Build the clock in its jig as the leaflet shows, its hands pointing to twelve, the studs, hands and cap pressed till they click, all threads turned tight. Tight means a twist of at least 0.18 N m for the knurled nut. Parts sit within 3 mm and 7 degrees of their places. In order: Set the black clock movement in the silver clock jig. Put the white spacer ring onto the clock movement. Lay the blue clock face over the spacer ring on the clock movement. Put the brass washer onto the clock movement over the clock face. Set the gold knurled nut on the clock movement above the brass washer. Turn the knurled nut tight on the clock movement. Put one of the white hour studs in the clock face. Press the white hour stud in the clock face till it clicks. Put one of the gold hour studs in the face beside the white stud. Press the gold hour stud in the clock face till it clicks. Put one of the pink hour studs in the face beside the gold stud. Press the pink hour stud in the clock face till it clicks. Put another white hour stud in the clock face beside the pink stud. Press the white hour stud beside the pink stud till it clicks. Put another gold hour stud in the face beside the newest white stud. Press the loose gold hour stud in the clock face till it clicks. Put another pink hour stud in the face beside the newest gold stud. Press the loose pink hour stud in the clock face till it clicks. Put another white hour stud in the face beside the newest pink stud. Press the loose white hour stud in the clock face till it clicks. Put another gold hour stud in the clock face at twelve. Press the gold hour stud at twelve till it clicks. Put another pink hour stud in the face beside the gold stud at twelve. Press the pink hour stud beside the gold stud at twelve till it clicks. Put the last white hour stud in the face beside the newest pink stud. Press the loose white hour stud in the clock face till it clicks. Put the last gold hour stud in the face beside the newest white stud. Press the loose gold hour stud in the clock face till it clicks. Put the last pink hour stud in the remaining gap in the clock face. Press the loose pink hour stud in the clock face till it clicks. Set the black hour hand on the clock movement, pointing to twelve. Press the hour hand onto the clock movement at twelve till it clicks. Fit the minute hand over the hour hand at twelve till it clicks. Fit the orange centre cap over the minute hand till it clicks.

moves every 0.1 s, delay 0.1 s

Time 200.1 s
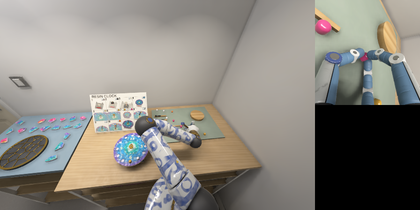C540 R568669391523547585590456500010t500484646i507504643m487509646e485597331

Rt500497500i503502500m497501500
Rt500497500i503502500m496502500
hold
Rm496501500
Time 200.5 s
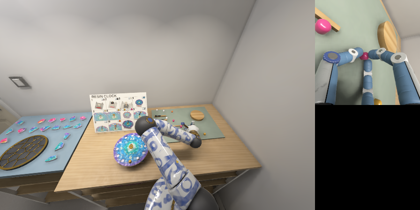C540 R568669391523547585590456500016t500481646i510505642m485510646e485597331

hold
hold
R499496498m496501501
R499491497
R499489496t500499500i503501501m499500501
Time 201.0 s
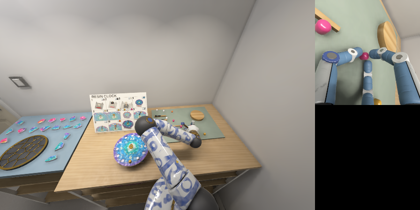C540 R568668391523547585590456500019t500480646i511506643m482511645e485596330

R499489496t500499501i505503503
R499489497i506504503m501499500e498492495
R499489497t500499500e497492494
R499489497t500499500i503502501e498491494
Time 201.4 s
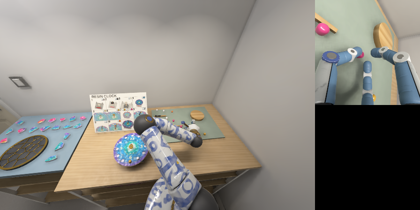C540 R568664389523547585590456500024t500479647i515508645m481511646e484592328

R499490497i502501501e500491495
R499494498e499494497
R500497499e499498499
hold
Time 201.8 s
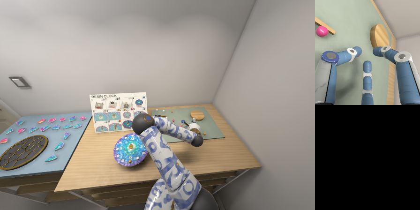C540 R567660388523547585590456500026t500479646i518510646m481511646e484588326

hold
R500482500
R500463501e501467480
R500455500e501461474
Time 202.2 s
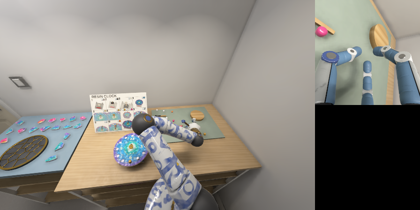C540 R567655388523547585590456500026t500479646i518510646m481511646e484581322

R500455500e502462471
R500456500e503464470
R500455500e504466468
R500456501e505468467
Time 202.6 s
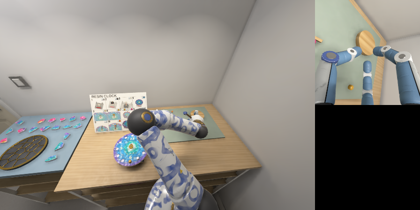C540 R567638388523547585590456500026t500479646i518510646m481511646e485569313

R500459501e506473468
R500474500e504484480
hold
R500499501
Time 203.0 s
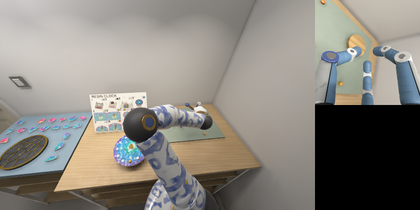C540 R567622388523547585590456500026t500479646i518510646m481511646e487558301

hold
hold
R502501501500501499500
R508504504498502496500e503501505
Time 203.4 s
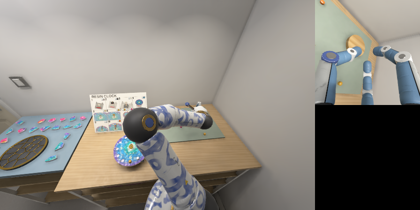C540 R567622388523547585590456500026t500479646i518510646m481511646e487558301

R516509508496503493500e508500510
R524513511494505491500e513500515
R529518513492508489500e517501519
R533523513490509488500e521501521
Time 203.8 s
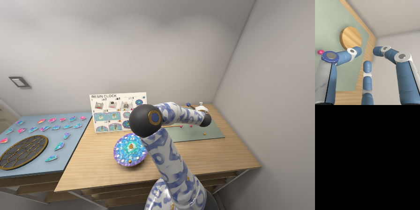C540 R575627392533549580584447498026t500479646i518510646m481511646e490558305

R536528512487510488500e526501523
R536533510484511490500e531501524
R532537506481512493500e536500523
R525540501478511496500e540499520
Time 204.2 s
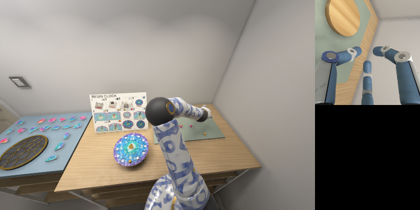C540 R591640396553557563575434498026t500479646i518510646m481511646e501559315

R515540497477510501500e543499517
R504537495476508506500e544498513
R492533494476506512500e546497509
R482524493477502516500e545497504
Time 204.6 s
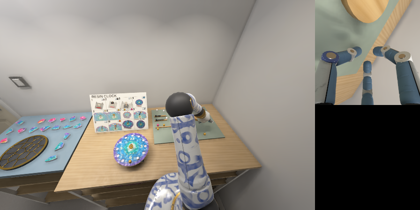C540 R595657394557576533577437511026t500479646i518510646m481511646e518560323

R474515494479499520500
R468505497482497523500
R466495499486495523500
R467488500489493522500e532497494
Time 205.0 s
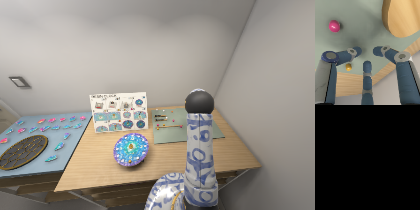C540 R583662392531595509591467527026t500479646i518510646m481511646e535559324

R471484500492492520500e528497494
R477482500495492518500e522498494
R483485500497494513500e515499495
R490491500498497508500
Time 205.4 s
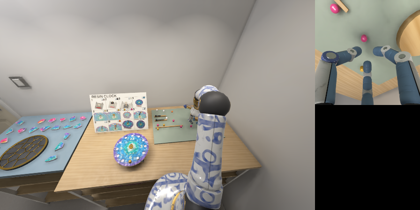C540 R570655392505600501592495540026t500479646i518510646m481511646e546557322

R496496500
hold
hold
hold
R501515500
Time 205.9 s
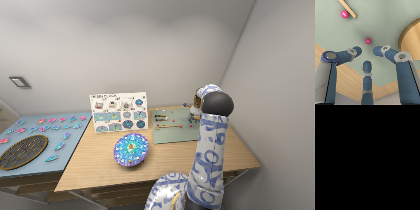C540 R568654392500600500591500541026t500479646i518510646m481511646e548557321

R500527500
R500522500
hold
hold
